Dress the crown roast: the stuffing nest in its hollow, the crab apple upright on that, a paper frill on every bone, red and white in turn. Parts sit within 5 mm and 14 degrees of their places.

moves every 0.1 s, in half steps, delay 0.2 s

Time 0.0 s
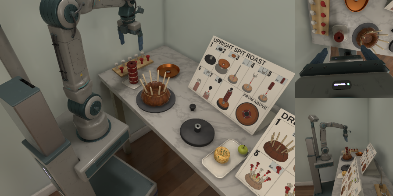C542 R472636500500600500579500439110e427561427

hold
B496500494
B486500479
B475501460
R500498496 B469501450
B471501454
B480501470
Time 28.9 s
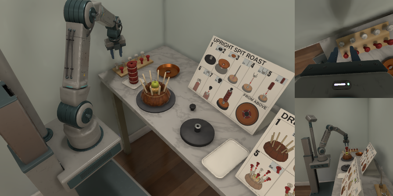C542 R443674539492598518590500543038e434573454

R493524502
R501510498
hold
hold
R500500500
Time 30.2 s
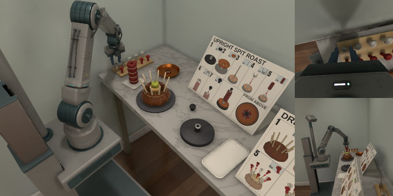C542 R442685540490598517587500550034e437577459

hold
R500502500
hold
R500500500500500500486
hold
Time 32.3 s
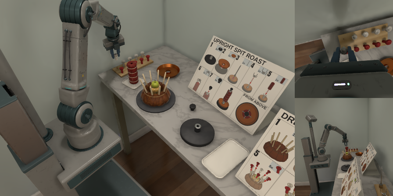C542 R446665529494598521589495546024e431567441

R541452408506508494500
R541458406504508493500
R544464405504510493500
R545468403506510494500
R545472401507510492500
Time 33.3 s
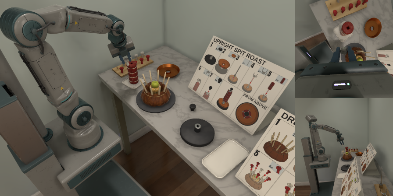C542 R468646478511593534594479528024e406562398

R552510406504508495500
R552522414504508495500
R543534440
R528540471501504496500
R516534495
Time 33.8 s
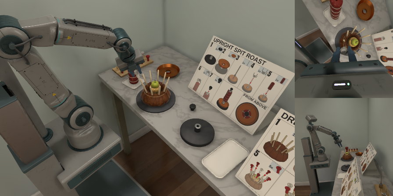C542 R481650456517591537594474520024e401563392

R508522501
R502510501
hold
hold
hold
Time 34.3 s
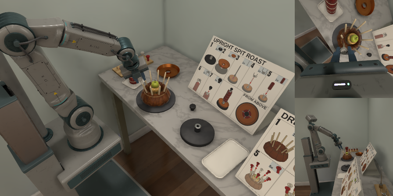C542 R483655455519591537594473519024e404563394

hold
R499502502
R501504504
R501506504
R503508505
R503510503
R504512501
R502512501
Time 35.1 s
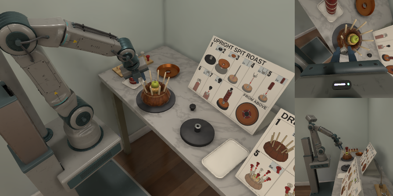C542 R483657456519591537594473519024e406562395

R502510501
R503510503
R503512503
R503512503
R501510503
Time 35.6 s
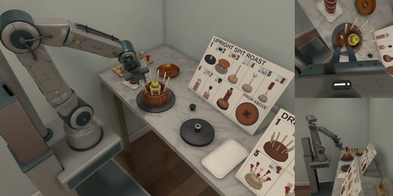C542 R484660456519591537594473519024e408562397

R502510501
R502508501
R502506501
hold
R500500500
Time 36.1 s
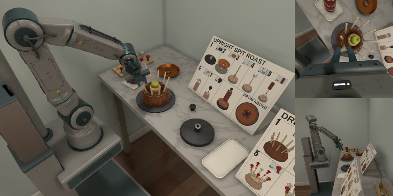C542 R484663457519591537594473519024e410561398

hold
hold
R500500500500500500510
R500500500500500500507
hold
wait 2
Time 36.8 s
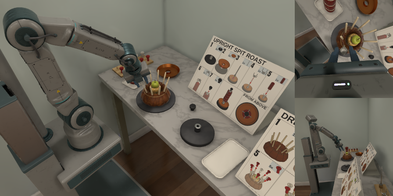C542 R484663457519591537594473519031e410561398

hold
R494472494
R485444493
R474432515497496501500
R466440546497492503503
R462460578494490504500
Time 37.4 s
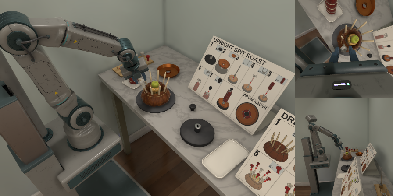C542 R481653457519591537594473520031e404563393

R460478596494490506500
R461496605494488506500
R462504608494486506500
R462508608494486506500
R462514608494486506504
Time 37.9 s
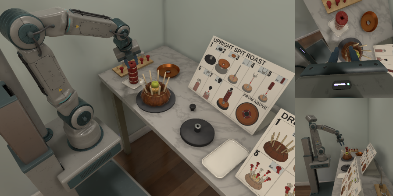C542 R471648484510594532592480532034e410561402

R465520606494484506500
R466522604494484506500
R466526603493484508500
R466530603493484508500
R469536601494486506500
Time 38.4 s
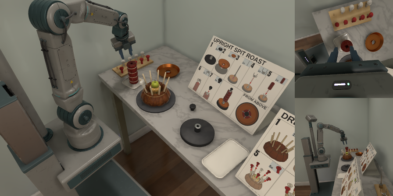C542 R462653510500597526588488545038e425562423

R469540599494486506500
R471546596496486507500
R474554592496486507500
R476566585496488505500
R478574573497490503500
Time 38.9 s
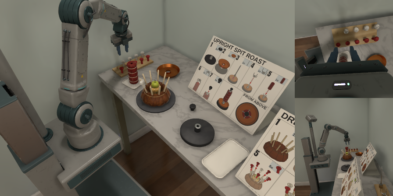C542 R455664536491598519582496557038e436571449

R484568547497492503500
R494556523
R500538506500498500500
R500524500
R500510500
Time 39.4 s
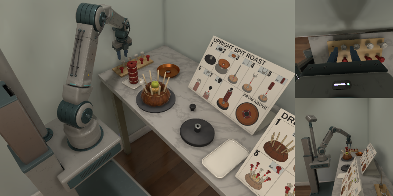C542 R452680547488598515579500562038e441581463

hold
hold
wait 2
R500512500500500500496
R501524498
R500528500
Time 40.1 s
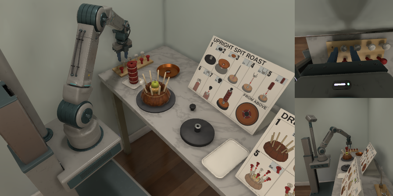C542 R452683547488598515578500562034e441582464

R500524500
R498518499
R500512500
hold
hold
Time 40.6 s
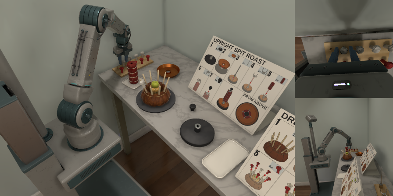C542 R451688547488598516578500562034e442584466

R501500498500500500486
hold
hold
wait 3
R500472500
R501442498
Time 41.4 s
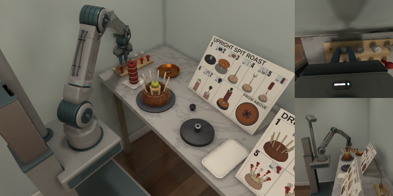C542 R452688547488598516578500562024e442584466

R506414489501504503500
R514406477503510503500
R525408458505512504500
R533418439505514504500
R540430425505514504500
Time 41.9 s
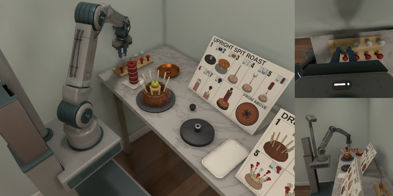C542 R453670544488598518581500558024e439575454

R543440420505516504500
R547450414504518506500
R550458411504518506500
R551464409505518504500
R551468409505518504500
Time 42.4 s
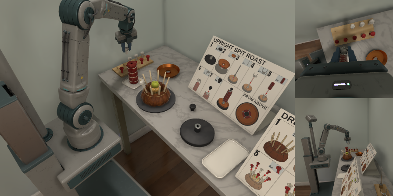C542 R466653521487596526590500544024e434565433

R552472408504518506500
R552476406504520506500
R552478406505520504500
R552482406507518504500
R554486406507518504500
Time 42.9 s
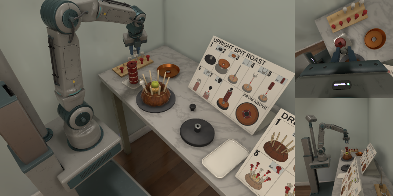C542 R479645496488593534596502527024e426561419

R555490404504520506500
R553494404504518506500
R555498404505518504500
R555504404505516504500
R554510406505516504500
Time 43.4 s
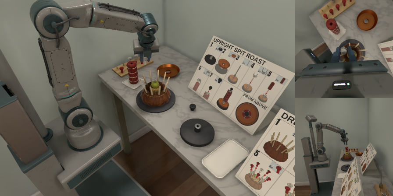C542 R492643473490591541599505513024e423561412

R553524410503514503500
R548536419503512503500
R533546446501510503500
R514548475502506501500
R503536497500504500500
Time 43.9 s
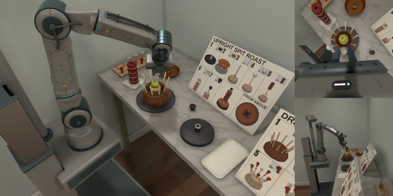C542 R505649449493589546600508500024e430561412

R499522504
R499510504
hold
hold
hold
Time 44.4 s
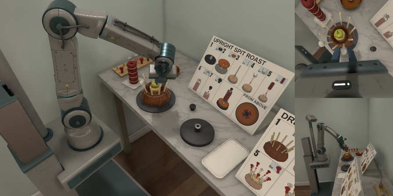C542 R505656448494589546600508497024e432562413

hold
R500502500
R499504502
R499506502
R499508504
R499510504
R499510504
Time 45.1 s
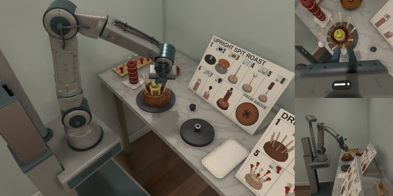C542 R505657449494589546600508497024e433562413

R499510502
R499510502
R499510504
R499510504
R499510502
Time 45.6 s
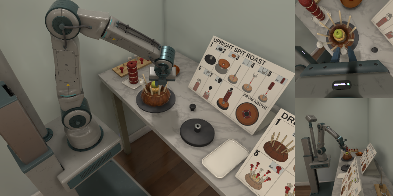C542 R505660450494589546600508497024e434562414

R499510502
R499510502
R499508504
R499506502
hold
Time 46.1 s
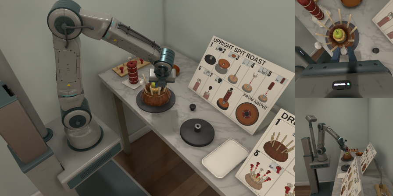C542 R505662450494589546600508497024e435562414

hold
hold
R500500500500500500510
R500500500500500500507
hold
hold
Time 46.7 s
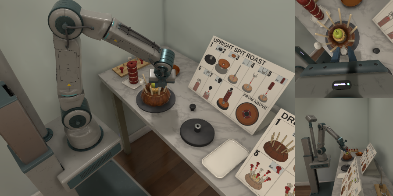C542 R505662450494589546600508497031e436563414

hold
hold
R503472492
R504446489
R494438506498496499500
R484446537498494499500
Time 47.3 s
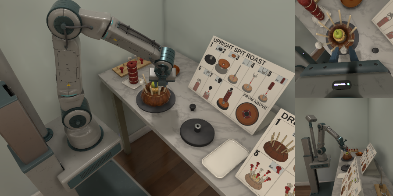C542 R505657449494589546600508497031e433562413

R470462570497492497500
R460476590495490496503
R457488599495488496500
R459496600494486498503
R459502600495486496500
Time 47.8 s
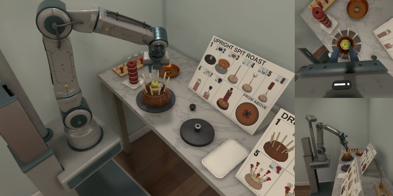C542 R497648467493590542600506505034e426561413

R457504599495486496500
R457506599495486496500
R457512598493484496500
R459514600493484496500
R457516599495484496503
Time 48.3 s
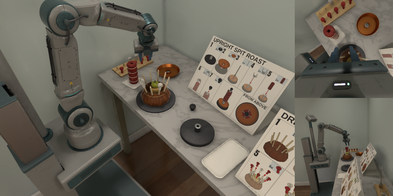C542 R487649494490593535598503518035e430562421

R457518598495484496500
R458520596495486496500
R460524596493486496500
R460528596493484496500e518528573
R460534594495484496500e512532578
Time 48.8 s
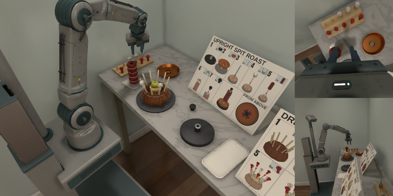C542 R476655520489596527595502532038e437567436

R459538592495486496500e512536578
R462542591495488496500
R463550587495488496500
R468562578497488497500
R472570565497490497500
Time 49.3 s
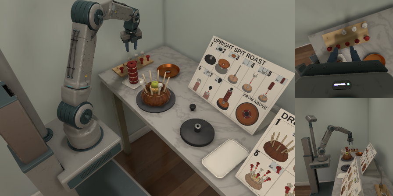C542 R466665545489597520590501544038e441577457

R482564542499494497500
R491554522499496497500
R498536506
R500522500
R501510498
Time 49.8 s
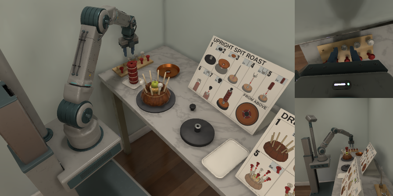C542 R462681555490598517587500549038e443587469

R501502498
hold
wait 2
R500512500500500500496
R502524501
R501528503
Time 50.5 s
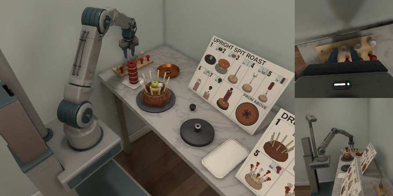C542 R462682555490598517587500549038e443587470

R500524500
R498518499
R500512500
hold
hold
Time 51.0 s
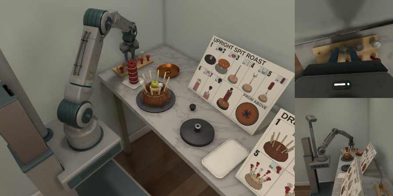C542 R462688555490598517587500549034e444589472

R501500498500500500486
hold
R500500500
hold
R500500500500500500496
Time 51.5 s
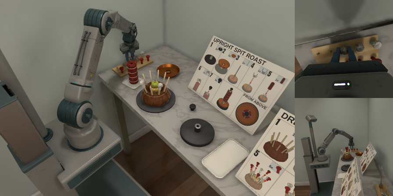C542 R462689555490598517587500549024e444589472

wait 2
R500470500
R501440496
R513416481499502497500
R525412464497504495500
R536418442496506492500
R543430421495506490500
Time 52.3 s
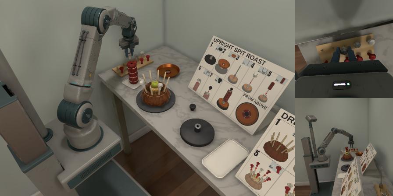C542 R463676552492598517587499548024e442583465

R543442409493506489500
R540450404493508489500
R539458401493508489500
R534462397493508489500
R531466392491508489500
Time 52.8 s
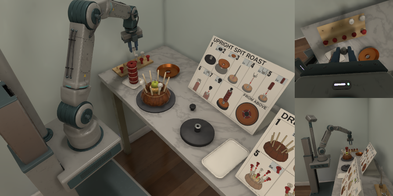C542 R474659530501599513590493543024e436570446

R526470391493508489500
R522476389493508489500
R518482388493508489500
R512490388493508489500
R509498391494506492500
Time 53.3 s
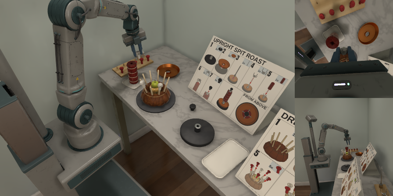C542 R481651498513599506592486536024e427563426

R507512416496504494500
R506524445497504497500
R507528473
R506520489
R503510499
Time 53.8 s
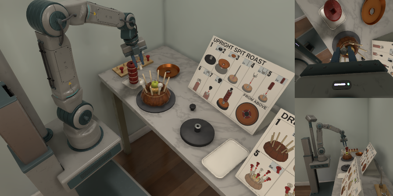C542 R482654479518598502593483533024e421561415

hold
hold
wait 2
R500502500
R502504501
R503506499
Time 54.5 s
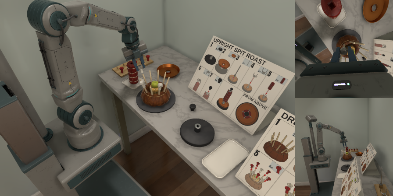C542 R482656479518598502593483533024e422561416

R503508497
R503510497
R503512499
R503512499
R503510499
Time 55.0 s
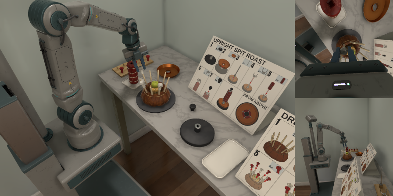C542 R483658478518598502593483533024e423561417

R503510497
R503510497
R503512499
R503512499
R503510497
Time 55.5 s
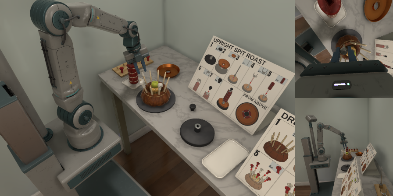C542 R484661478518598502593483533024e424561418

R503506497
R503504499
hold
hold
hold
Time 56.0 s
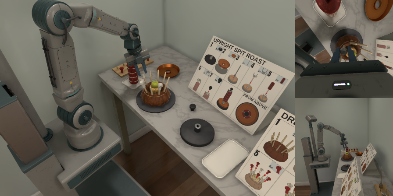C542 R484663478518598502593483533024e424561419

R500500500500500500510
R500500500500500500507
hold
hold
hold
hold
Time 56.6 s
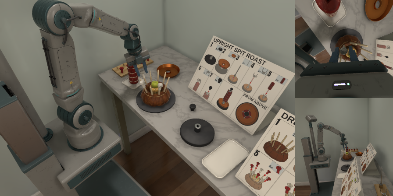C542 R484663477518598502593483533031e424561419

R494472504
R487448515
R481444538502498501500
R479456565501496503503
R481474591502494507500
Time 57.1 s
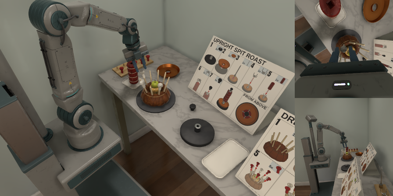C542 R482654481518598503593482533031e422561417

R483490602503494509500
R485504609505494510500
R483510608506494508504
R483514608508492509500
R486516607507492511500
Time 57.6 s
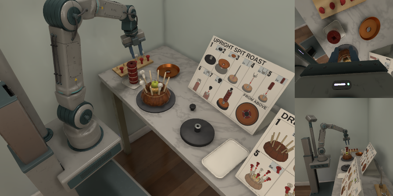C542 R478652508510599506592488538038e430564433

R488522608507492511500
R486528605507492511500e527538578
R487532603507492511500
R488536601506494508500
R488544599506494508500
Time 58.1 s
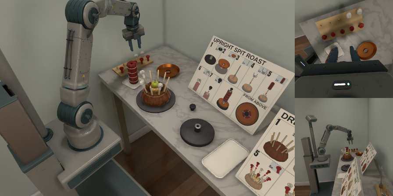C542 R474659539499599512590495544038e439574453

R490552596508494509500
R491564584508494509500
R493572567506494508500
R496566545
R497554522503498503500
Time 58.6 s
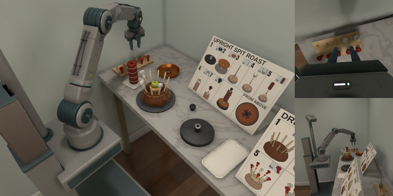C542 R472673559491598516587500549038e446590472

R500534506
R503520499
R500510500
hold
hold
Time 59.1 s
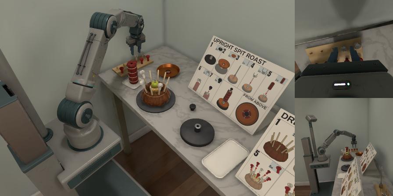C542 R472682562490598517587500549038e448595475

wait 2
R501512498500500500496
R501524498
R501528498
R500524500
R500518500
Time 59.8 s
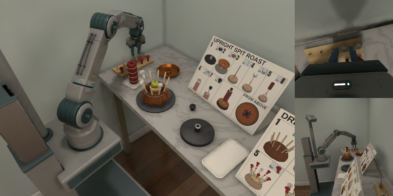C542 R472686562490598517587500549034e449596476

R500512500
hold
hold
R500500500500500500486
hold
